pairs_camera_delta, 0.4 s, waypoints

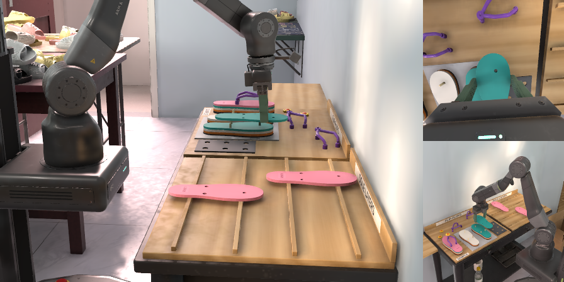R 138 -71 1497, 8 96 28, -10 29 -95, 75. Base. Camera 459, -1 -96 -30

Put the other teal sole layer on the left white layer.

position x=-14 y=-27 z=+102 rotation rx=+0.4 ry=-0.1 rz=+0.0 grip=-6 | base forward=+0 left=+0 turn_left=+0.0
